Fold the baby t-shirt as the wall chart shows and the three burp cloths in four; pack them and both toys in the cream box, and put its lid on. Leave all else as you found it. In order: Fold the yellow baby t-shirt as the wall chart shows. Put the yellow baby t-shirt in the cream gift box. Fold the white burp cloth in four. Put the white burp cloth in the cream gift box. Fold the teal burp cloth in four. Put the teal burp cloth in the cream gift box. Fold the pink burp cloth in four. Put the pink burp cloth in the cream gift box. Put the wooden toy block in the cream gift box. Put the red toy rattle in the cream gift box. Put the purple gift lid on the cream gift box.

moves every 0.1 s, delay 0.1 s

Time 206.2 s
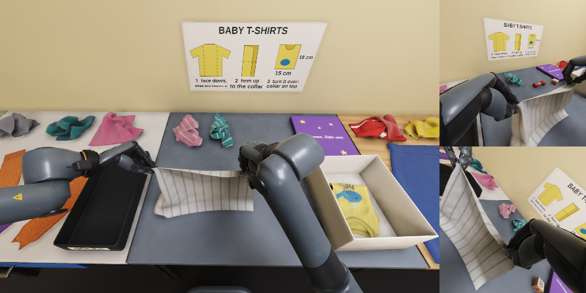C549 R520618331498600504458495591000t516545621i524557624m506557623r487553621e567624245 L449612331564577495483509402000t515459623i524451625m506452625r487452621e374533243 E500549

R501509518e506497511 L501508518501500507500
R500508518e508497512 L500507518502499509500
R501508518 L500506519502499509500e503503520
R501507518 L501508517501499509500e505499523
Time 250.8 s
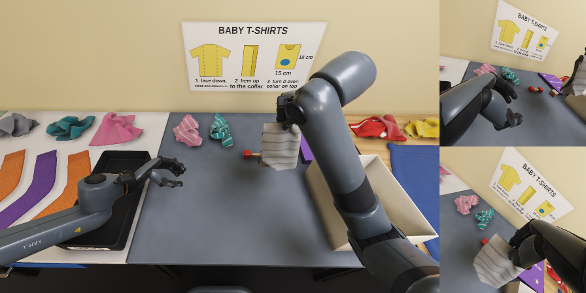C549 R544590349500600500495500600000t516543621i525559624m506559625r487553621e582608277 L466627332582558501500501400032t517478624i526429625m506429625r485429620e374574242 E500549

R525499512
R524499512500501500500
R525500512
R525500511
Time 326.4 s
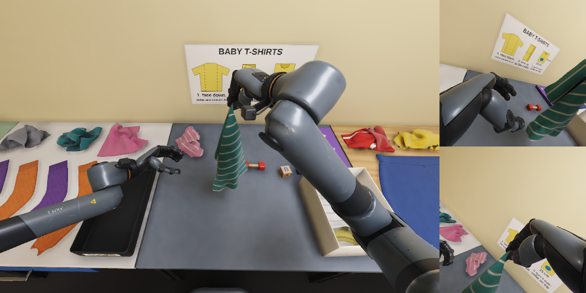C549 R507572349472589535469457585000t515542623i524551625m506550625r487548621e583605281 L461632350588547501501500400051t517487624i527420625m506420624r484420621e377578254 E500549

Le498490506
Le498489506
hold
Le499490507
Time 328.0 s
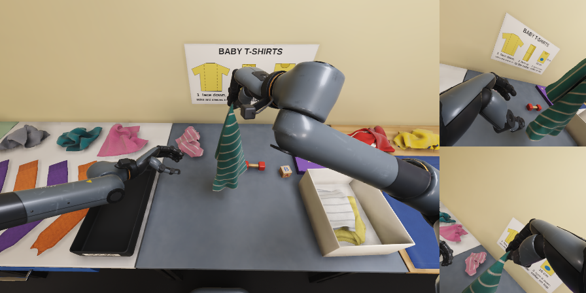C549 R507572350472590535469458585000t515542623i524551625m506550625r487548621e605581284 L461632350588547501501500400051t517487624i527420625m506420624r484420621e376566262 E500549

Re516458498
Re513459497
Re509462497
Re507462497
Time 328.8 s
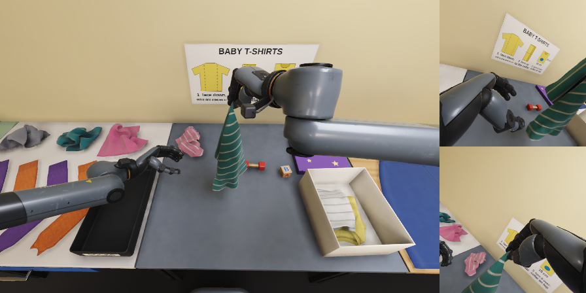C549 R507572350472590534469458585000t515542623i524551625m506550625r487548621e614548281 L461632350588547501501500400051t517487624i527420625m506420624r484420621e376566261 E500549

R500499500e499474496
Re498475496
Re498476496
R500499500500502500500 L500500499
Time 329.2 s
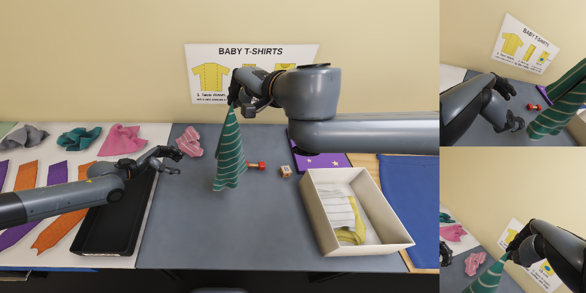C549 R507572350472590534469458585000t515542623i524551625m506550625r487548621e614536280 L461632350588547501501500400051t517487624i527420625m506420624r484420621e376566261 E500549

R500499500500504500500e496493503 L500500498500499500500
R499500501499506500500 L500501498500497499500e499506493
R498500502498508500500 L501502496500496499500
R498500502498510500500 L503501494500496498500
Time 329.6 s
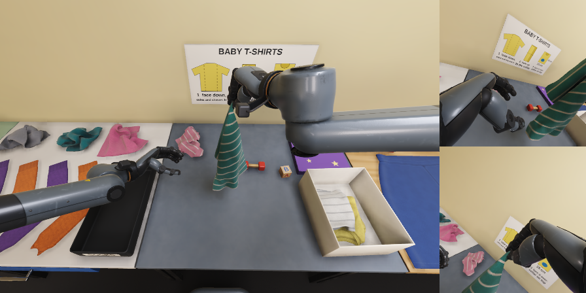C549 R507572350475590535475459587000t515542623i524551625m506550625r487548621e612532281 L461633349589546504504500400051t517487624i527420625m506420624r484420621e376567260 E500549

R498499503498511500500 L503502493500495499500
R499499503497512499500 L502502494501495499500
R499500503497512499500 L501503494500495499500
R498499502498512500500 L502502493500494498500
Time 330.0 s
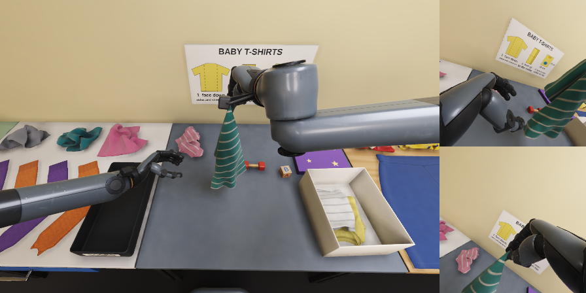C549 R507572351481592535490462592000t516542623i524551625m506550625r487548621e608531286 L462634347589544510511501401051t517487624i527420625m506420624r484420621e375564261 E500549

R497499502498512500500 L502501494500494499500
R498500503497512500500 L503502494500495499500
R498500503497513500500 L503502495500495498500
R498500503498513499500e482494514 L503503494500495498500
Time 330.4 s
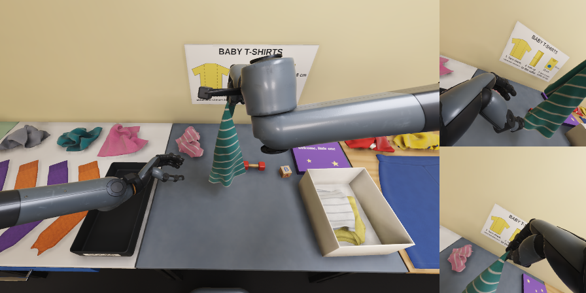C549 R506572353488593535509466594000t516542623i524551625m506550625r487548621e600530294 L463635344589542519521501402051t517487624i527420625m506420624r484420621e376563262 E500549

R498499503498512499500 L503502494500495499500
R498499503497512500500 L504502494500494499500
R498499503497512500500 L504502494501494498500
R499500503497512499500e480492510 L504502494501495498500
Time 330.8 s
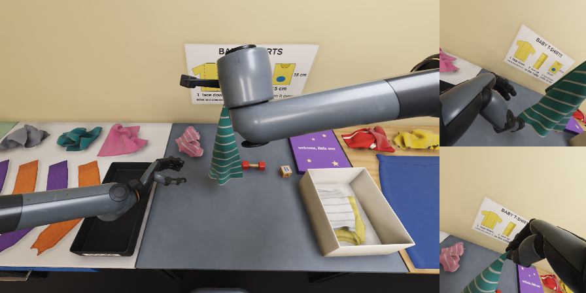C549 R506572354494594533523469592000t517542623i524551625m506550625r487548621e594529298 L464635343588540526528501404051t517487624i527420625m506420624r484420621e376563262 E500549

R498500503498512500500 L504502494500495498500
R498500503498512500500e481493508 L504502494500494499500
R498500504497513500500 L504502494500494499500
R499499504497513500500 L504502495500495498500
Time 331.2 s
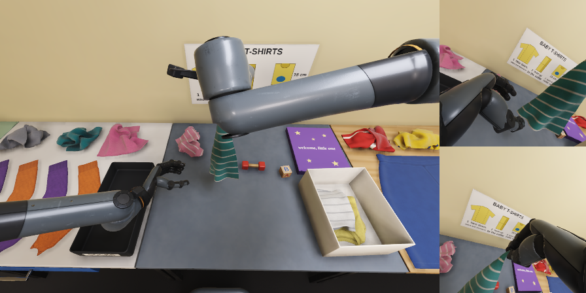C549 R505572355500595530540472588000t517542623i524552625m506550625r487548621e586526302 L466636340586538533536501407051t517487624i527420625m506420624r484420621e376565262 E500549

R498499503498512500500 L504502495500495498500
R498500503498512499500t505531484e482494506 L505502495501494498500
R498500503497512499500e481486503 L505502494501494499500
R498499503497512500500e482482500 L505502494500495499500
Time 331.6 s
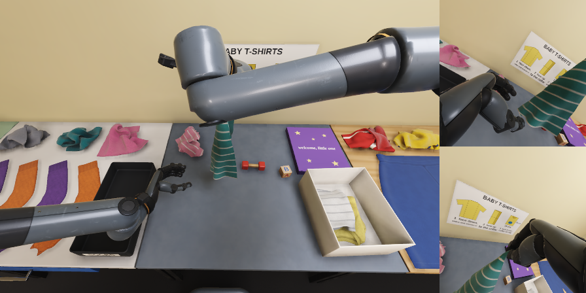C549 R504572357506596526555475580000t517543623i524552625m506550625r487548621e578525305 L468637338584535541543500410051t517487624i527420625m506420624r484420621e377569262 E500549

R499499503498512501500e482484499 L504502494500494498500
R499499503498512502500e483486499 L505502495501494498500
R499499503498512502500e483486498 L505501495501494499500
R499499503498512502500e483485497 L505501495501494499500
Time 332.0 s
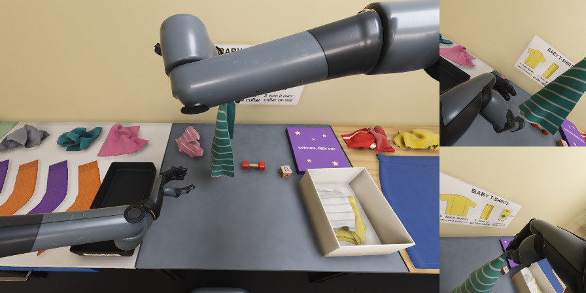C549 R504572358508597521569479569000t517543623i524552625m506550625r487548621e571518305 L470638336581533548551500414051t517487624i527420625m506420624r484420621e378573262 E500549

R499500503498512502500e483487497 L506502495501493499500
R499500503498512502500e483488497 L507502495501493499500
R499500503498512503500e483489497 L507502495501494499500
R499499504498512503500e483489496 L507502495501494499500e506517496
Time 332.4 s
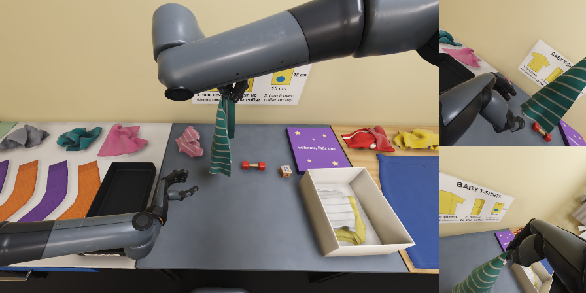C549 R504572359509598517581483556000t517543623i524552625m506550625r487548621e563512304 L472639334577531556559500419051t517487624i527420625m506420624r484420621e380578262 E500549

R499499504498512502500e482490496 L507502495502493499500e507520493
R498499503498512502500e482491496 L507502495502493499500e508519494
R499500502498512502500e482491496 L507501495501494499500
R499500503499512502500e482492495 L507501495501494498500
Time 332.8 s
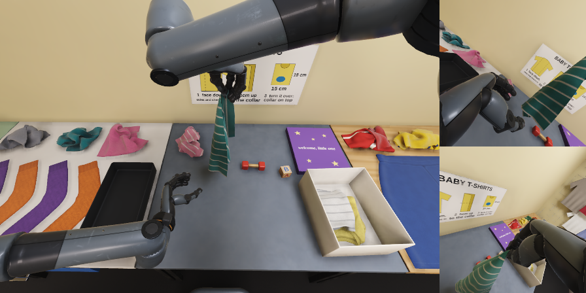C549 R503572361508599512590488541000t517543623i524552626m506550625r487548621e556508302 L475640332571529564567501425051t517487624i527420625m506420624r484420621e383586261 E500549

R499499504499512502500e482494495 L508502495501493498500
R499499503498512502500e482495495 L508502496501493499500
R500499503498512503500e483496496 L508502496501494499500
R500500503498512503500e483497496 L509502495501494499500
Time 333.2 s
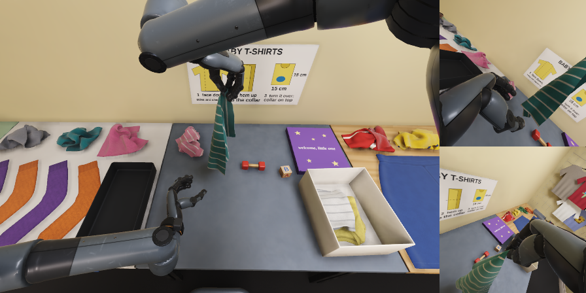C549 R503572362507599508597491524000t517543623i524553626m506550625r487548621e548505300 L478641331565526571574501432051t517487624i527420625m506420624r484420621e387593260 E500549

R499500503498512502500e482499497 L509502495501493499500
R499500503498512502500e481500497 L509502496501493499500
R499499503498512502500e482502497 L509503496501494499500
R499499503498512502500 L509502496501494499500
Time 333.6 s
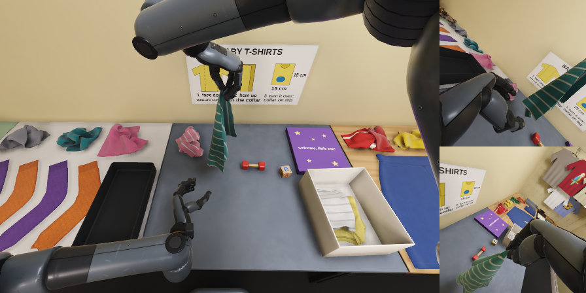C549 R502572363504600504600495506000t517543623i524553626m506549625r487548621e540504299 L481642329558524578580500440051t517487624i527420625m506420624r484420621e393601259 E500549

R500500503498512502500e487506501 L509501496502494499500
R500500503498511502500e486505499 L509502496501494499500
R500500503499510502500 L508502496501495499500
R500500502499508502500 L506501497501496499500
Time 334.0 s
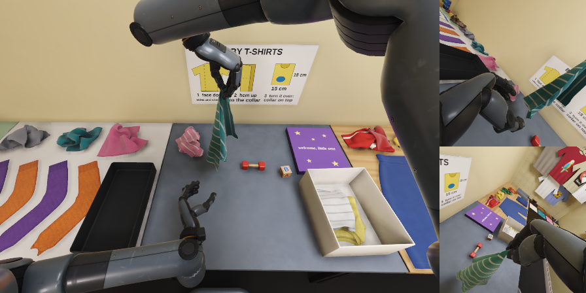C549 R502572364502600501599498489000t517543623i524553626m506549625r487548621e534507299 L485643327552522583585500447051t517487624i527420625m506420624r484420621e399607258 E500549

R500500501499505501500 L504500499501497499500
R500500501500503500500 L503500499
R500500500500501500500
hold
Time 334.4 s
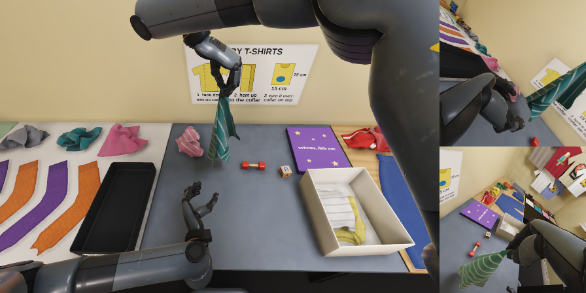C549 R502572365501600500598499482000t517543623i524553626m506549625r487548621e532509300 L487643327549520585587500450051t517487624i527420625m506420624r484420621e403610257 E500549

L499500500
hold
hold
hold
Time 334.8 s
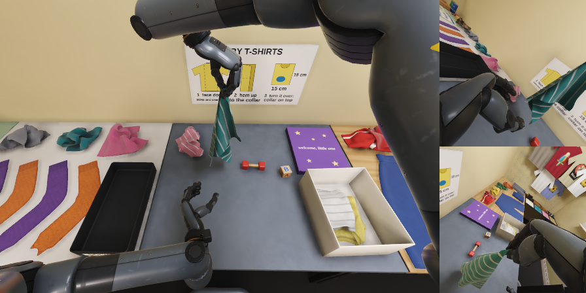C549 R502572365501600500599499483000t517543623i524553626m506549625r487548621e532509300 L486643327549520585587500450051t517487624i527420625m506420624r484420621e403610257 E500549

hold
hold
hold
hold
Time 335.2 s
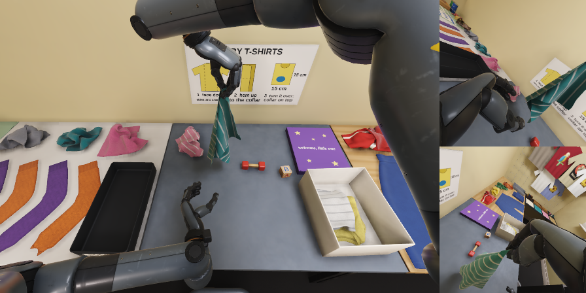C549 R502572365501600500599499483000t517543623i524553626m506549625r487548621e533509300 L486643327549520585587500450051t517487624i527420625m506420624r484420621e403610257 E500549

hold
hold
hold
hold
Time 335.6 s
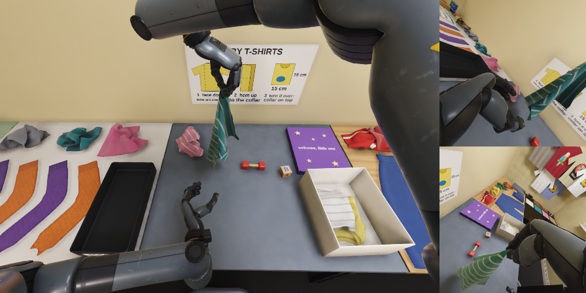C549 R502572365501600500599499483000t517543623i524553626m506549625r487548621e532509300 L486643327549520585587500450051t517487624i527420625m506420624r484420621e403610257 E500549

hold
hold
hold
hold
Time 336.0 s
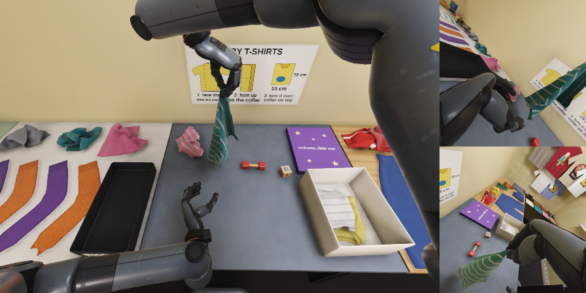C549 R502572365501600500599499483000t517543623i524553626m506549625r487548621e532509300 L486643327549520585587500450051t517487624i527420625m506420624r484420621e403610257 E500549

hold
hold
hold
hold
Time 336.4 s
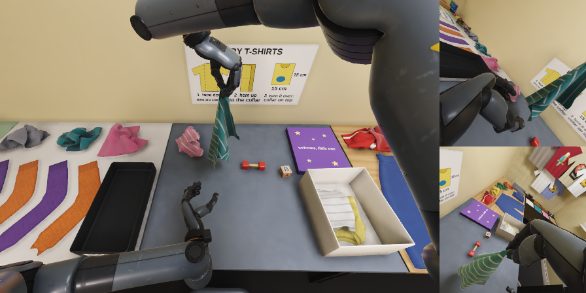C549 R502572365501600500599499483000t517543623i524553626m506549625r487548621e532509300 L486643327549520585587500450051t517487624i527420625m506420624r484420621e403610257 E500549

hold
hold
hold
hold
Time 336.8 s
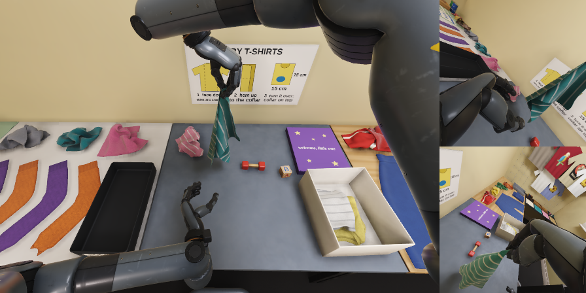C549 R502572365501600500599499483000t517543623i524553626m506549625r487548621e532509300 L486643327549520585587500450051t517487624i527420625m506420624r484420621e403610257 E500549

hold
hold
hold
hold
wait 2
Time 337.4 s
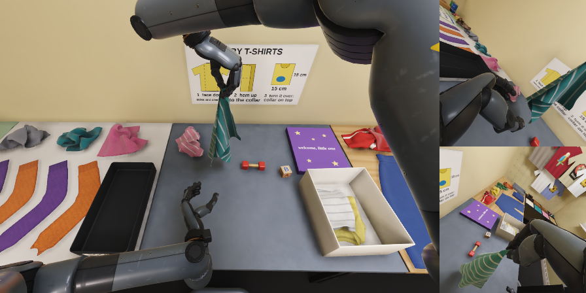C549 R502572365501600500599499483000t517543623i524553626m506549625r487548621e532509300 L486643327549520585587500450051t517487624i527420625m506420624r484420621e403610257 E500549

hold
hold
hold
hold
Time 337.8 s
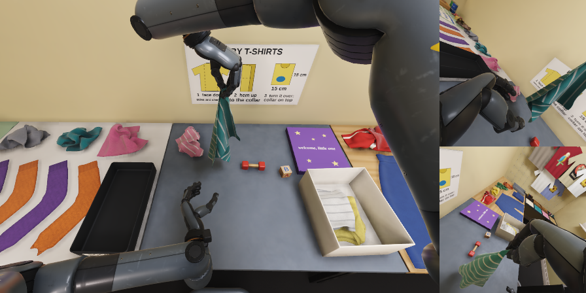C549 R502572365501600500599499483000t517543623i524553626m506549625r487548621e532509300 L486643327549520585587500450051t517487624i527420625m506420624r484420621e403610257 E500549

hold
hold
hold
hold
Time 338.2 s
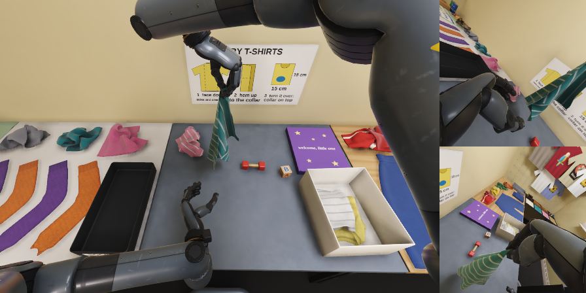C549 R502572365501600500599499483000t517543623i524553626m506549625r487548621e532509300 L486643327549520585587500450051t517487624i527420625m506420624r484420621e403610257 E500549

hold
hold
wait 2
L502500502500498500500
L503500505500496500500i500501499m500501500r500501500
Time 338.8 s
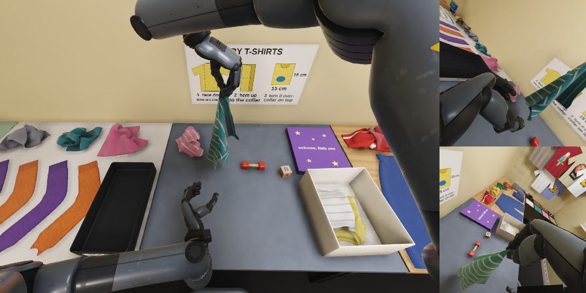C549 R502572365501600500599499483000t517543623i524553626m506549625r487548621e533509300 L486643327549520585587500450051t517487624i527420625m506420624r484420621e403610257 E500549

L504500509500494500500
L505500511500492500500t500499500m500499500
L507500513500490500500t500495499i500502500m500501500
L508500515501489500500t500498499i500501500m500502500r500501500
